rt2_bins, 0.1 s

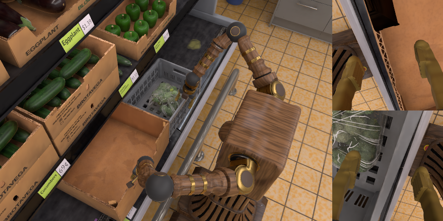R 434 -200 162, 14 0 -99, -99 4 -14, 70. L 427 296 116, 14 -1 -99, 99 0 14, 70. Camera 112 780 1493, 23 -54 -81, -89 -45 4

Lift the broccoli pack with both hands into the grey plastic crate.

0 128 128 128 128 128 128 178 128 128 128 127 128 128 179
